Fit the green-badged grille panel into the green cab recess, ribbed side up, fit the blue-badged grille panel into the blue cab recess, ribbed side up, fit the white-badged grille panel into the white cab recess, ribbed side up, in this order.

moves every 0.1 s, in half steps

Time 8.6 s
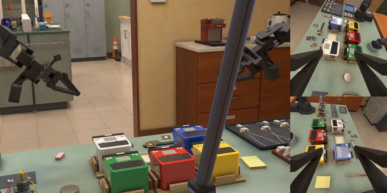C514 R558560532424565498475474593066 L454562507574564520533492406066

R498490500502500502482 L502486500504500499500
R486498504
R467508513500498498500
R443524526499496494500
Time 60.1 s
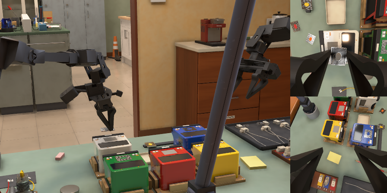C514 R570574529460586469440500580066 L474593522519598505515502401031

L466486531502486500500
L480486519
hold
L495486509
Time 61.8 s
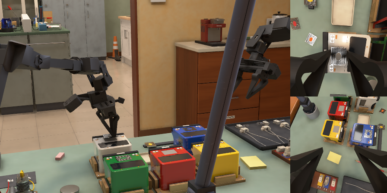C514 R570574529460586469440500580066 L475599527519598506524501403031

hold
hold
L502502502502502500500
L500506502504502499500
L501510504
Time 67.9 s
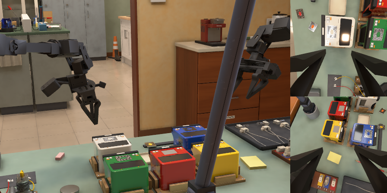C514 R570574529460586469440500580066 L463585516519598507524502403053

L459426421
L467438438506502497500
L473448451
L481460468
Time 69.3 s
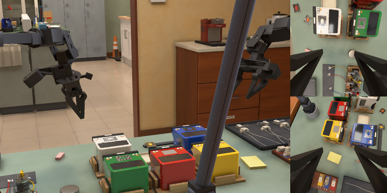C514 R570574529460586469440500580066 L456576503519598507523502403066

done
